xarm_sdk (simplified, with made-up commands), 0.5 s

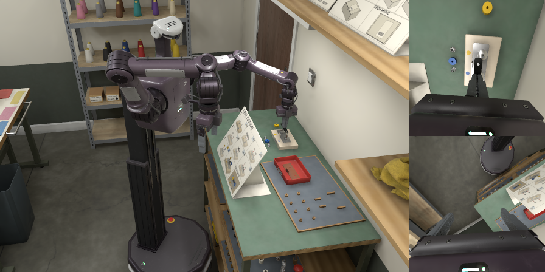R 396 -347 496, 0 0 -100, 0 100 0, 110. L 545 476 117, -1 -1 -100, 88 48 -1, 2. Base. Camera 792 -1378 1238, -31 78 -55, 93 36 -1
right.set_servo_cartesian([396.4, -346.6, 496.5, -180.0, -0.1, 180.0])
right.set_gripper_position(850)
left.set_servo_cartesian([545.3, 476.4, 117.0, -179.5, 0.3, 118.4])
left.set_gripper_position(13)
base.move(0.0, 0.0, 0.0)

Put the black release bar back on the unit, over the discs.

right.set_servo_cartesian([395.8, -347.3, 496.4, -180.0, -0.1, 180.0])
left.set_servo_cartesian([549.4, 494.1, 104.8, -179.8, 0.0, 118.3])
left.set_gripper_position(0)
base.move(0.0, -0.1, 0.0)
